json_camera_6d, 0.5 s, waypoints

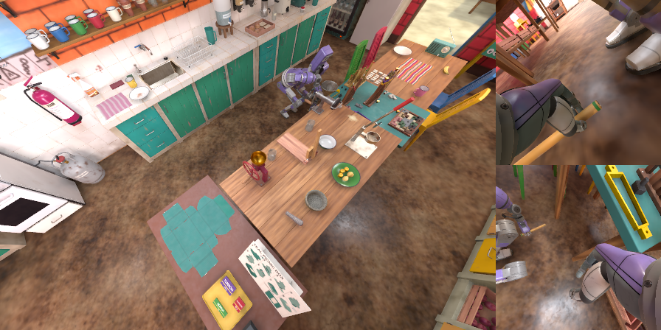R 758 -844 1981, -45 30 84, 86 40 32, 14, tips 15 26 124, 15 68 125, 6 44 74, -10 40 66. L 1026 -895 2725, 4 45 89, 63 -70 33, 14, tips 15 -32 124, 21 -61 125, 4 -61 125, -13 -59 121. Base. Camera 2131, -5 -46 -89
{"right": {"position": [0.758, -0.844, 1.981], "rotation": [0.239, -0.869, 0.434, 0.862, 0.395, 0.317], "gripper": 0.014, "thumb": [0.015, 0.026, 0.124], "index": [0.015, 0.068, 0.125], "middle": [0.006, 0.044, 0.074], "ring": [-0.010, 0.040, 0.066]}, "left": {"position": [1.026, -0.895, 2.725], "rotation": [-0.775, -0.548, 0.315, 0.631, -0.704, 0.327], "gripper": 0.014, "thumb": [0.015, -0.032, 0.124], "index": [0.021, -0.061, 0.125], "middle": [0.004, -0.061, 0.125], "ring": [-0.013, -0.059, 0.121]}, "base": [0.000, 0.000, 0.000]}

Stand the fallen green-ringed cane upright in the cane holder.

{"right": {"position": [0.758, -0.844, 1.981], "rotation": [0.239, -0.869, 0.434, 0.862, 0.395, 0.317], "gripper": 0.014, "thumb": [0.015, 0.026, 0.124], "index": [0.015, 0.068, 0.125], "middle": [0.006, 0.044, 0.074], "ring": [-0.010, 0.040, 0.066]}, "left": {"position": [1.069, -0.922, 2.628], "rotation": [-0.982, -0.177, -0.065, 0.157, -0.959, 0.237], "gripper": 0.000, "thumb": [0.015, -0.051, 0.117], "index": [0.020, -0.050, 0.121], "middle": [0.004, -0.055, 0.123], "ring": [-0.012, -0.056, 0.121]}, "base": [0.000, 0.000, 0.000]}
